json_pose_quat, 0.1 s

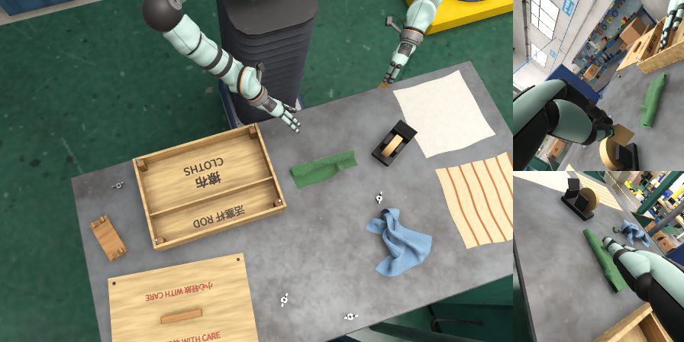R 454 -118 971, -11 14 -98, 82 58 -1, 25, tips 47 87 63, 22 121 81, 4 129 86. L 484 224 1062, 31 -27 -91, -69 59 -41, 0, tips 13 -32 105, 18 -42 105, 4 -38 106. Base. Camera 958 -358 2091, -29 10 -95, 31 95 1
{"right": {"position": [0.454, -0.118, 0.971], "rotation": [0.079, -0.458, -0.885, -0.038], "gripper": 0.025, "thumb": [0.047, 0.087, 0.063], "index": [0.022, 0.121, 0.081], "middle": [0.004, 0.129, 0.086]}, "left": {"position": [0.484, 0.224, 1.062], "rotation": [0.088, -0.409, 0.888, -0.190], "gripper": 0.000, "thumb": [0.013, -0.032, 0.105], "index": [0.018, -0.042, 0.105], "middle": [0.004, -0.038, 0.106]}, "base": [0.000, 0.000, 0.000]}

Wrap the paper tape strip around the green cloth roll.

{"right": {"position": [0.450, -0.119, 0.972], "rotation": [0.080, -0.458, -0.885, -0.037], "thumb": [0.046, 0.087, 0.063]}, "left": {"position": [0.480, 0.222, 1.063], "rotation": [0.091, -0.411, 0.886, -0.195], "thumb": [0.014, -0.042, 0.101], "index": [0.018, -0.036, 0.103], "middle": [0.004, -0.035, 0.103]}}
